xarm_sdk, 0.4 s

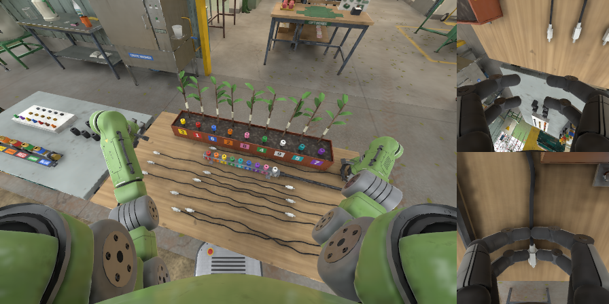R 458 -614 803, 0 0 -100, 97 -25 0, 0, tips 18 -9 129, 18 5 129, -18 12 129, -18 -13 129. L 586 442 981, 51 25 -82, -84 35 -41, 34, tips 18 25 130, 18 -25 131, -18 -25 131, -18 25 131. Base. Head 0 55. Camera 106 -1 1534, 57 0 -82, 0 -100 0
right.set_servo_cartesian([458.2, -613.7, 803.0, 179.9, 0.0, 75.6])
right.set_gripper_position(0)
right.move_thumb(18.0, -9.0, 128.9)
right.move_index(18.4, 5.1, 128.8)
right.move_middle(-18.4, 11.7, 128.9)
right.move_ring(-18.4, -12.7, 128.9)
left.set_servo_cartesian([586.2, 441.8, 980.8, -153.4, 22.8, -101.5])
left.set_gripper_position(228)
left.move_thumb(18.4, 25.2, 130.4)
left.move_index(18.4, -24.7, 130.8)
left.move_middle(-18.4, -24.7, 130.8)
left.move_ring(-18.4, 24.8, 130.7)
base.move(0.0, 0.0, 0.0)
head.move(0.1, 54.9)

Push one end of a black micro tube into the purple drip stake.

right.set_servo_cartesian([458.2, -613.7, 803.1, 179.8, 0.1, 75.5])
right.set_gripper_position(181)
right.move_thumb(18.9, -20.7, 131.0)
right.move_index(18.4, 21.1, 130.6)
right.move_middle(-18.4, 21.4, 130.9)
right.move_ring(-18.4, -21.2, 130.8)
left.set_servo_cartesian([586.2, 441.7, 980.6, -153.4, 22.7, -101.5])
left.move_thumb(18.4, 25.3, 130.4)
left.move_index(18.4, -25.0, 130.9)
left.move_middle(-18.4, -25.0, 130.9)
left.move_ring(-18.4, 25.0, 130.9)
